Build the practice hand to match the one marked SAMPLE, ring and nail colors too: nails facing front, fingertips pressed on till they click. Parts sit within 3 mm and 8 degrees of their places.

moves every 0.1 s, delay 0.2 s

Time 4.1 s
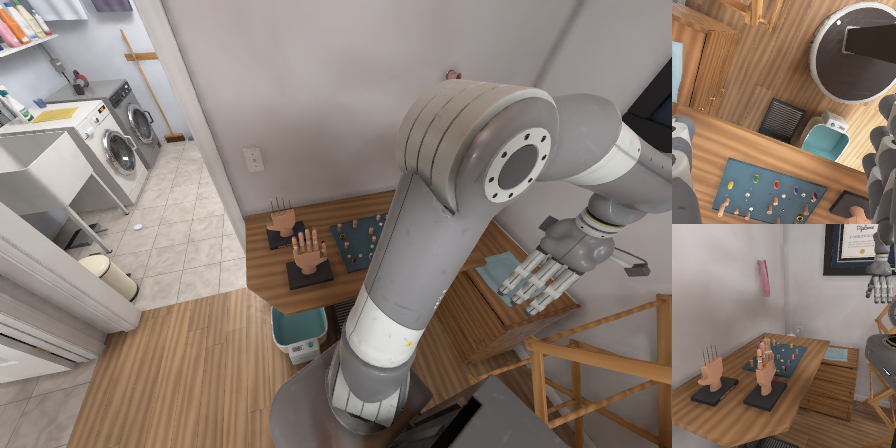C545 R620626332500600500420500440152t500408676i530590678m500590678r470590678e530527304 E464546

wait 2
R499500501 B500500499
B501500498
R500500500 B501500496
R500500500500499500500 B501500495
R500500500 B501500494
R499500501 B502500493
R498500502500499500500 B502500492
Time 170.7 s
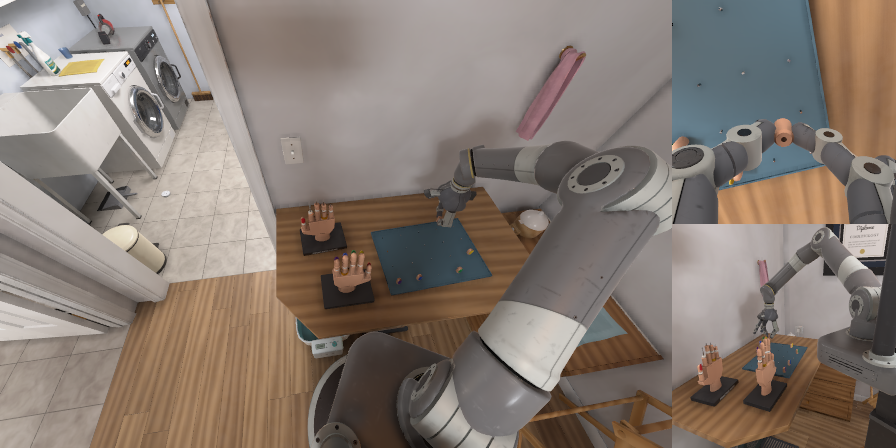C553 R596684397501600505509495599010t500482675i530607671m500515677r470599675e595560311 E520554

R453477497
R453477498500498501500m500490496r500499500
R454478498499498501500t500506498m500491497r500497501
R454478497499497500500t500505498m500492497
R453477498500497500500t500504498m500493497
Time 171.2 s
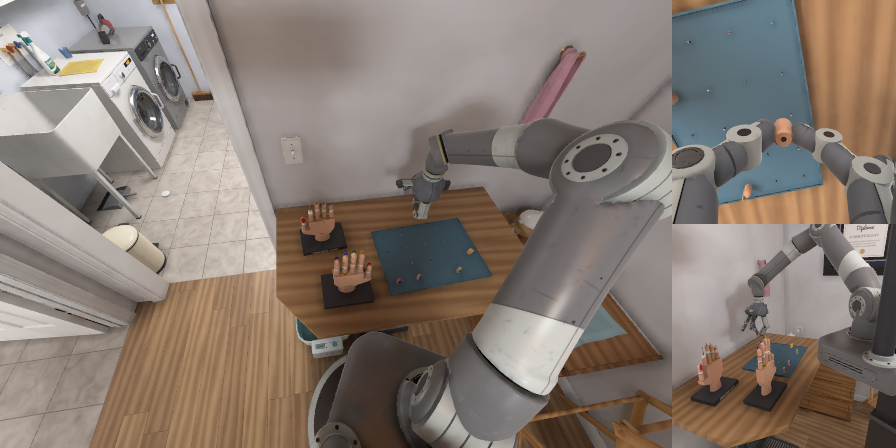C553 R569671395500600505505495600011t500481675i530607671m500515677r470597675e584550309 E520554

R452476497500498500500m500494498r500500499
R453477497499498501500t500504499r500502499
R453478498499498501500t500505498m500492497e484495500
R454477498500498500500t500506498m500490496r500501500e483495500
R453477498500497500500t500507498r500499501
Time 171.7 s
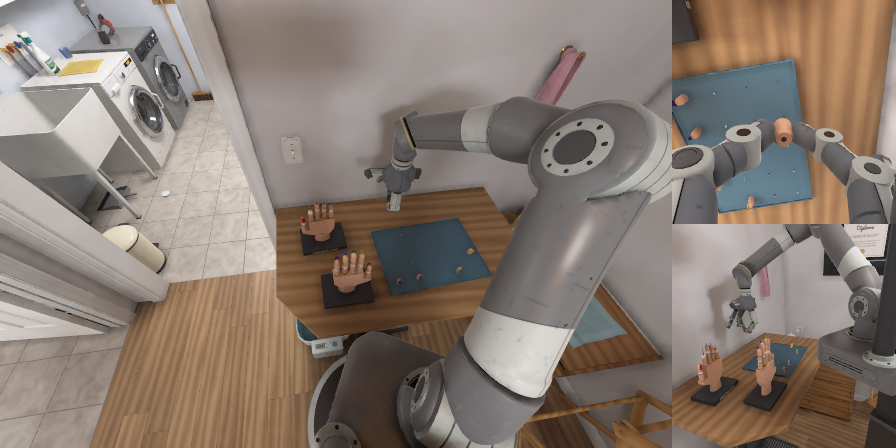C553 R543658393500600504501496600011t500481675i530607671m500516678r470595676e572543307 E520554

R452479498
R451483498500498500500
R450487498500498500500
R449491497500498501500t500505498m500492497r500499500
R448495497500498501500
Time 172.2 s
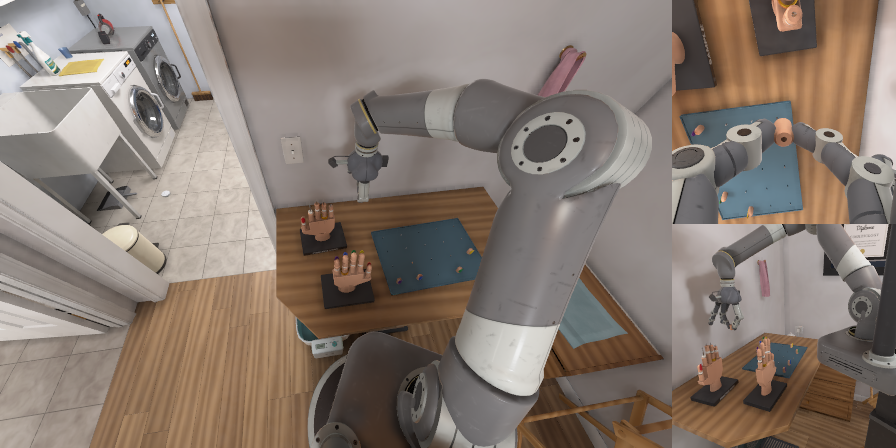C553 R516646392500600505497495600011t500481675i530607671m500515677r470595676e561541308 E520554

R448499497500498500500m500493498e478510514
R449502497500498500500t500504499m500494498r500502499
R456506498i500501499r500503499
R465511498r500504499
R478514499m500495498r500504498
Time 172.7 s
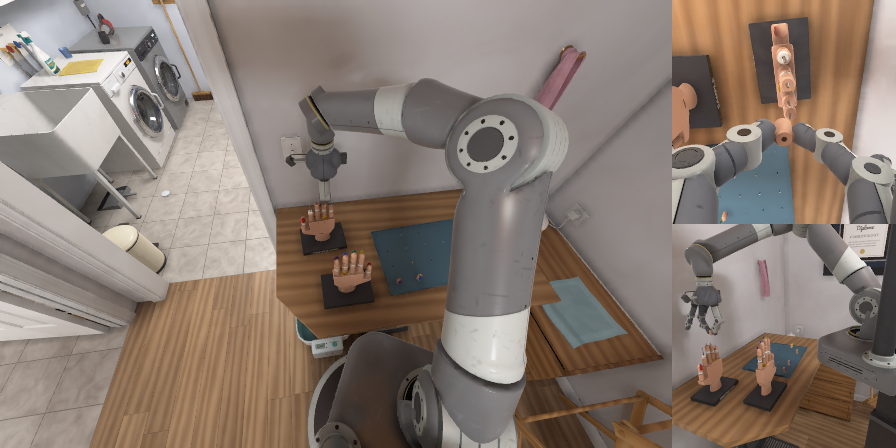C553 R487644390500600504493496600011t500481675i530607671m500516678r470595676e548545314 E520554

R490514500t500503499r500504498
R498509499500499501500m500496499r500506497
Rt500502499i500501499m500497499r500507496
R500499500i500502498r500507496
Rr500506496
